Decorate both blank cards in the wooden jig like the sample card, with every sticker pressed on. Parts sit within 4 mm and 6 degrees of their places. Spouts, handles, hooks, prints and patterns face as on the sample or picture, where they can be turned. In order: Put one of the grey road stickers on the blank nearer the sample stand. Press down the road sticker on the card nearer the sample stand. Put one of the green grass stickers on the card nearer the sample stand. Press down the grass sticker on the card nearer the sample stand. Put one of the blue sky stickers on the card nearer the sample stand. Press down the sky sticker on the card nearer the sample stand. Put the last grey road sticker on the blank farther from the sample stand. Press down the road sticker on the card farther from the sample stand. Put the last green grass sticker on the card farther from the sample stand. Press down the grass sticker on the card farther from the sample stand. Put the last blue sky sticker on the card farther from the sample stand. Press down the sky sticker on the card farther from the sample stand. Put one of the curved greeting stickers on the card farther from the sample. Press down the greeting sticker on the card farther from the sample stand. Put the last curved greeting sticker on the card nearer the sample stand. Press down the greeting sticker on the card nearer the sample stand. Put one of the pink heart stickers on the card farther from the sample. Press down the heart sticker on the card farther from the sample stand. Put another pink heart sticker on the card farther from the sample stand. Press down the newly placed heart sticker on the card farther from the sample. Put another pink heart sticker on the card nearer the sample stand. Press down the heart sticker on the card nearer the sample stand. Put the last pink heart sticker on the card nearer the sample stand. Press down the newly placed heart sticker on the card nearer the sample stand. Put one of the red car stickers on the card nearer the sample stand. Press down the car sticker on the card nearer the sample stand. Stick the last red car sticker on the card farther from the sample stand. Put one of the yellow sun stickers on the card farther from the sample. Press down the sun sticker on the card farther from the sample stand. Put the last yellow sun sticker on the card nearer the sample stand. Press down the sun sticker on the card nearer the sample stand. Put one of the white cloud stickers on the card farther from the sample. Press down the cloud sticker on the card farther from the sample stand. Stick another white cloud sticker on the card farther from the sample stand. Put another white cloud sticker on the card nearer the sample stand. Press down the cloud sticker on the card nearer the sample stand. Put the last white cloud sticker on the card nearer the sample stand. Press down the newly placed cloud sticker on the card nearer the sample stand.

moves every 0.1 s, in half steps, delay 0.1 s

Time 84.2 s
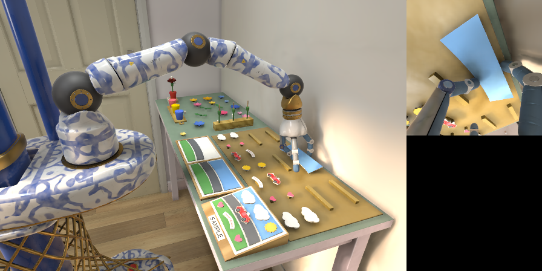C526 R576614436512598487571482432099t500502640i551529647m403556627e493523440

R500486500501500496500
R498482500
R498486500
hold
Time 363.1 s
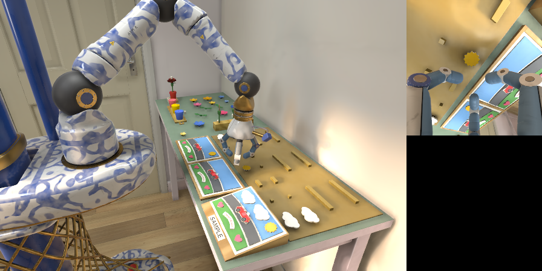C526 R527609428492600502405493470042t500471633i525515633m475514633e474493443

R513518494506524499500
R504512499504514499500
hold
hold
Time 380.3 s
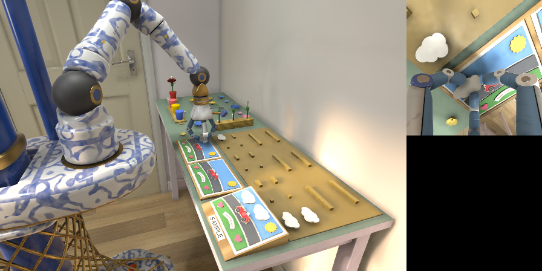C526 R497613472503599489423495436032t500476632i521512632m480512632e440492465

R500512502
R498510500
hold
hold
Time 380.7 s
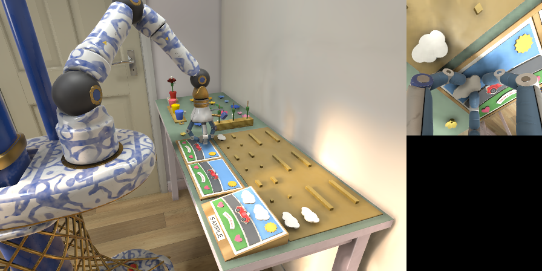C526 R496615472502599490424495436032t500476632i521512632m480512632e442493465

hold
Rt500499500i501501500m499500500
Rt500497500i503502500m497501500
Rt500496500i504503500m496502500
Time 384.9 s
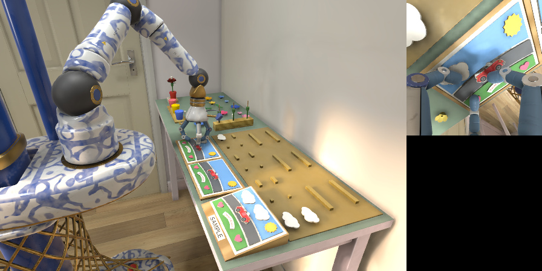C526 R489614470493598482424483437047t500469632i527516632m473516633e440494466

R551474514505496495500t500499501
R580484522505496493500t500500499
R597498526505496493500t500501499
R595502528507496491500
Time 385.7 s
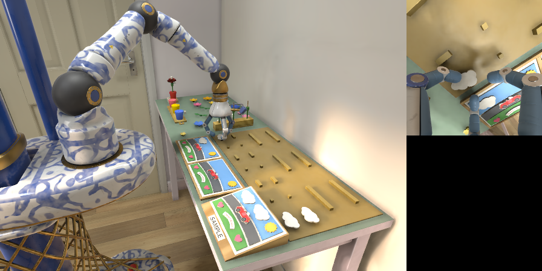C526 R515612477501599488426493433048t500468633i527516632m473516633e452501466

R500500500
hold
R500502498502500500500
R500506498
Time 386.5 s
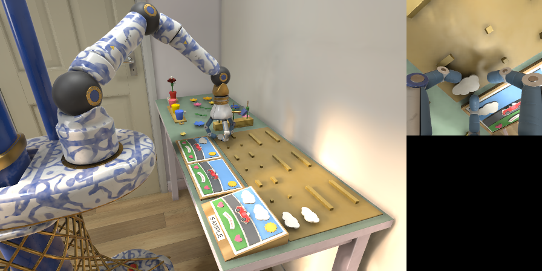C526 R516615477502599490426495432048t500468633i527516632m473516633e453502466

hold
hold
R498500500t500504500i496497500m504497500
hold
Rm504497500
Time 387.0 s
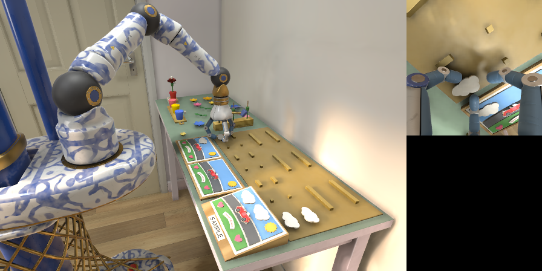C526 R516615477502599490426495433044t500470633i526515632m474515633e453502466

Rt500503500i497498500m503498500
Rt500503499i498499499m502499499
Rt500505498i496498498m504498498
Rt500501500i499500500m501500500
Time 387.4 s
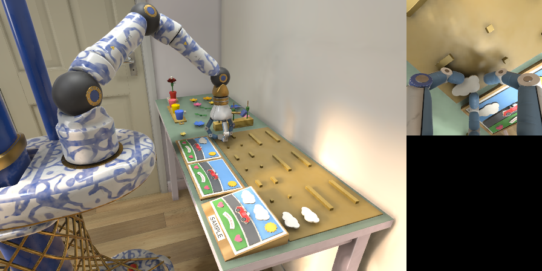C526 R516615477502599490426495433036t500473633i522513632m478513632e453502466

Rt500502499i497498499m503498499
Ri497498499m503498499
Rt500502499
Rt500502500
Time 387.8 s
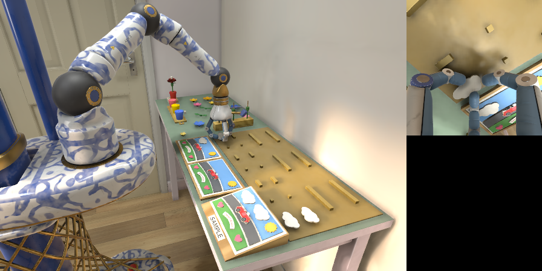C526 R516615477502599490426495433029t500476631i519511631m481511631e453502466

Ri500500501
R500498500i501501501m499501501
R500496500t500499500
R500492500i501501501m498501501
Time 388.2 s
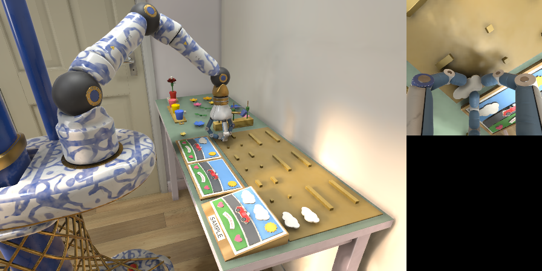C526 R516615477502599490426495433028t500477632i519511631m481511631e453502466

R500486500i501501501
R500482500i501501501
R500486500
Ri501500500
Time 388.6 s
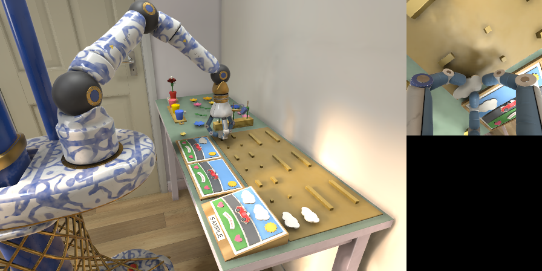C526 R516612477502599490426495433031t500476632i520512632m480512632e453501466

Rt500500501
Ri501500500
R498498498m499500500
R493494491498498502500
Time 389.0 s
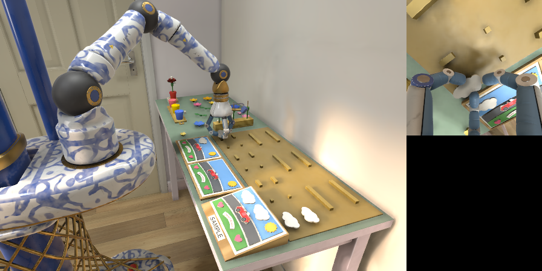C526 R516612477502599490426495433031t500476633i521512632m480512632e452500466

R487490480
R479490467497498504500
R472494455
R467496451499500504500
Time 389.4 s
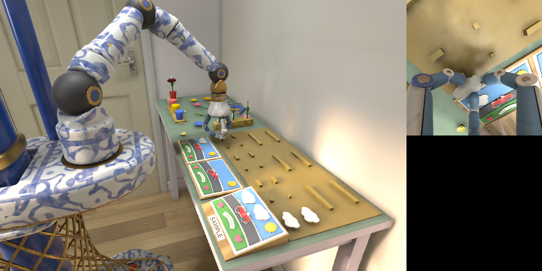C526 R512610472501599489427493432032t500476633i521512632m479512632e451497464

R465498448499500504500
R465500448497498506500
R469504453497498506500
R477508464
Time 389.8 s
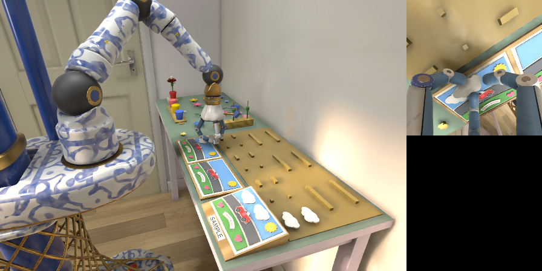C526 R505610462498599488428491431032t500476633i521512632m479512632e450491461

R483512475497500504500
R492508489
hold
hold
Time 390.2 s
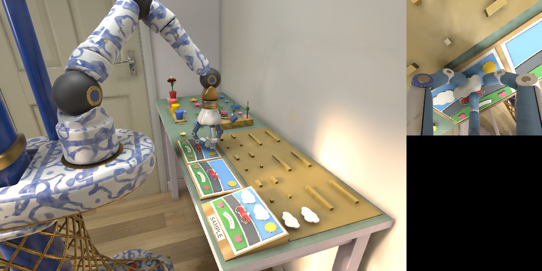C526 R502612457496599487429488431032t500476633i521512632m479512632e450490459

R500508500500496500500
R502514498502494500500
R502514498
R500510500
hold
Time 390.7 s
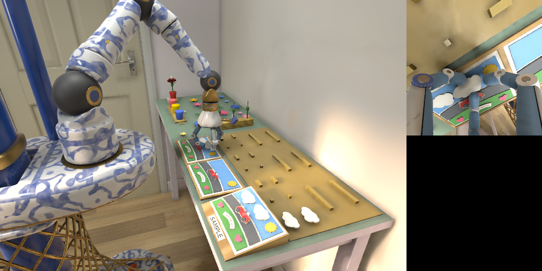C526 R503614457496599488430489429032t500476633i521512632m479512632e452491460

R500502500
hold
hold
hold
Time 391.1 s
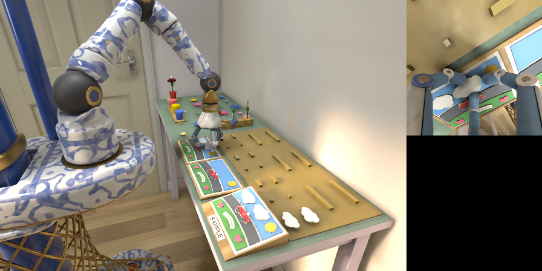C526 R503615457496599488430489429032t500476633i521512632m479512632e452492460

Rt500498500i502501501m498501501
Rt500495500i505503501m496503501
Rt500493500i506504500m494504500
Ri505503500m495503500
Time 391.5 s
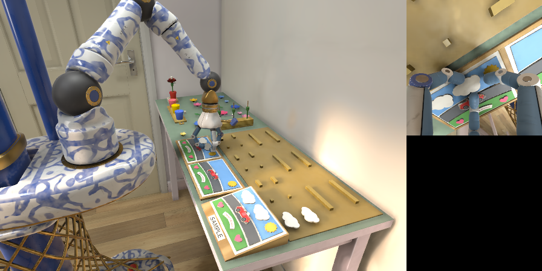C526 R503615457496599488430489429038t500473633i524513633m477513633e452492460

hold
hold
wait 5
R500492500
R500486500
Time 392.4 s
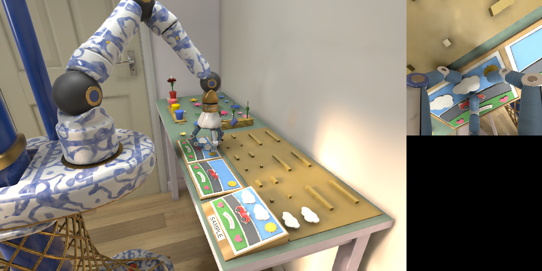C526 R503615457496599488430489429047t500468633i527516633m473516632e452492460

R500486500
R498490498
R487492494495500503500
R471492488493500507500
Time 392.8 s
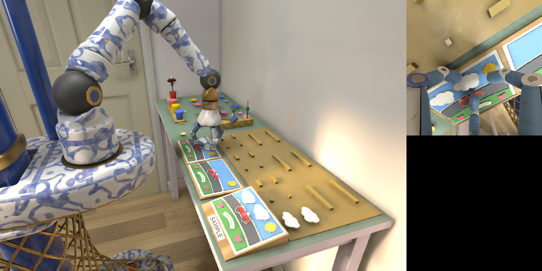C526 R502613457496599488430489429047t500468633i527516633m473516632e451490459

R464494487493500507500
R466498487493500507500
R479504491495500505500
R492510497
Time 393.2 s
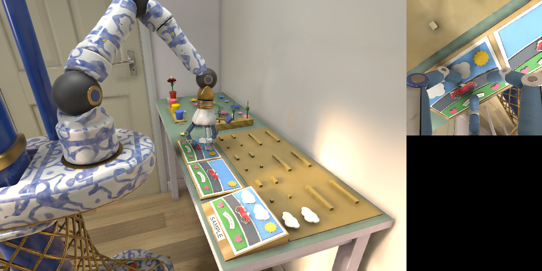C526 R496612455492598483431483430047t500468633i527516633m473516632e448489460

R500514498
R500516500
R500512500
hold
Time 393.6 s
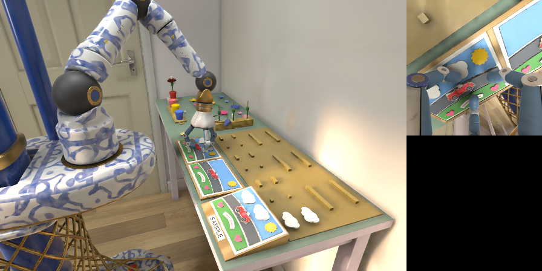C526 R495614454491598482431481430047t500469632i527516633m473516632e449491461

Rt500498501
Rt500498502
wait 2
R498506500t500497502
Rt500497503
hold
Rt500496503
hold
R498502498t500496504
R498484498t500495504
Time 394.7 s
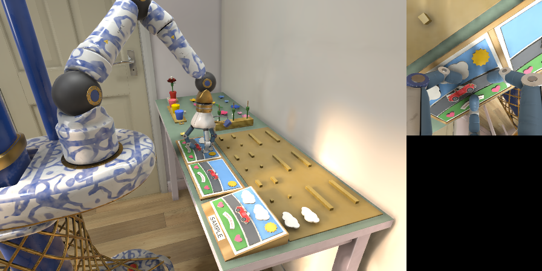C526 R495615454492598483431482430046t500469631i527516633m473516632e449491460

R503464492498500500500
R523454469500502498500t500499500
R545458444t500502498
R560476424500502498500t500503498
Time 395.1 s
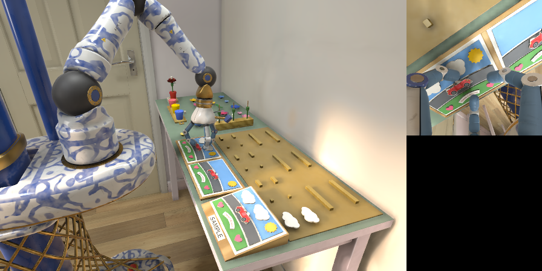C526 R497609452492598483431482430049t500465635i527516633m473516632e447487458

R565492417501502496500
R567498415
R567498413501502496500
R567500415501502496500
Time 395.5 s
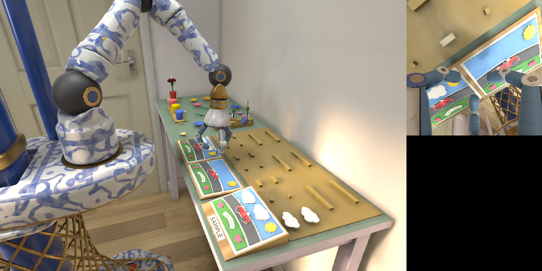C526 R510605435493599484429484431047t500468633i527516633m473516632e457486451

R565500415503502496500
R565500415503502496500
R567500413501502494500
R567500415
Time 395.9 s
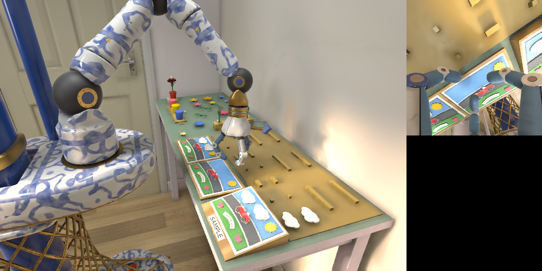C526 R524605417495599486428487432047t500468633i527516633m473516632e470488442

R567500415501500496500
R567500415503502494500
R565500413
R565500415501502496500
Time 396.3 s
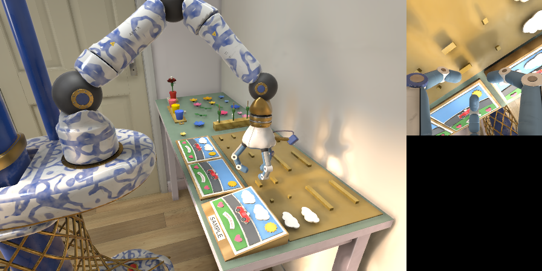C526 R538605399498599487427489433047t500468633i527516633m473516632e481493432

R567500415501502496500
R567500415501502494500
R565500415503500494500
R563506416503500494500
